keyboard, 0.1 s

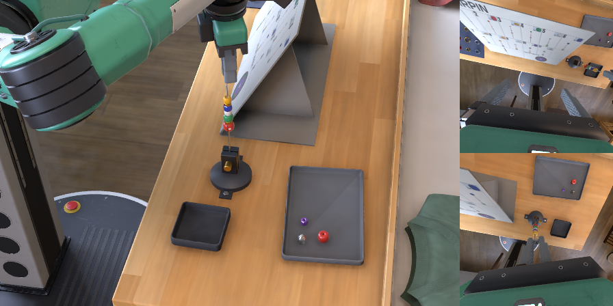R -28 794 1012, 1 100 0, 18 0 -98, 12. L -30 681 1262, 0 100 0, -16 0 -99, 110. Camera 1901, -2 70 72, 100 3 0

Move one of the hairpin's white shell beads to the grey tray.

R> d15 f9 s9 x3
